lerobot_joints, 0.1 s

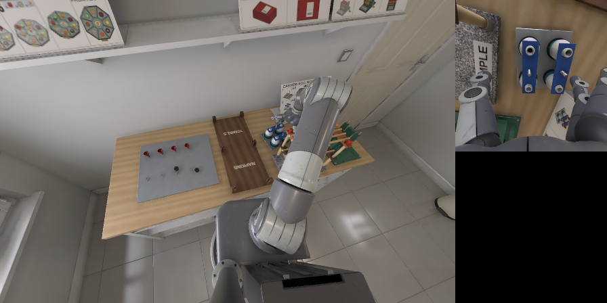R joints 29 57 3 74 -13 59 -66, 657 -292 131, 2 8 -100, 94 34 4, 152, tips 0 -91 176, 30 125 157, 0 90 178, -30 125 157. Torso joints 907. Base. Head -5 57. Camera 10 151 923, 54 -4 -84, -8 -100 0
{"j1.pos": 29.4, "j2.pos": 56.7, "j3.pos": 2.6, "j4.pos": 73.9, "j5.pos": -13.1, "j6.pos": 59.2, "j7.pos": -65.8, "grip.pos": 100, "thumb_x.pos": 0.0, "thumb_y.pos": -91.2, "thumb_z.pos": 176.3, "index_x.pos": 30.3, "index_y.pos": 124.7, "index_z.pos": 156.9, "middle_x.pos": 0.0, "middle_y.pos": 90.3, "middle_z.pos": 178.2, "ring_x.pos": -30.3, "ring_y.pos": 124.6, "ring_z.pos": 156.7, "t1.pos": 906.9, "forward.pos": 0.0, "left.pos": 0.0, "turn_left.pos": 0.0, "pan.pos": -4.6, "tilt.pos": 57.1}

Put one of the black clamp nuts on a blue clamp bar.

{"j1.pos": 28.5, "j2.pos": 56.2, "j3.pos": 2.6, "j4.pos": 74.5, "j5.pos": -13.0, "j6.pos": 59.0, "j7.pos": -64.8, "grip.pos": 90, "thumb_x.pos": 0.0, "thumb_y.pos": -80.0, "thumb_z.pos": 176.4, "index_x.pos": 30.3, "index_y.pos": 124.7, "index_z.pos": 157.5, "middle_x.pos": 0.0, "middle_y.pos": 78.4, "middle_z.pos": 178.2, "ring_x.pos": -30.3, "ring_y.pos": 124.5, "ring_z.pos": 156.8, "t1.pos": 906.9, "forward.pos": 0.0, "left.pos": 0.0, "turn_left.pos": 0.0, "pan.pos": -4.6, "tilt.pos": 57.1}
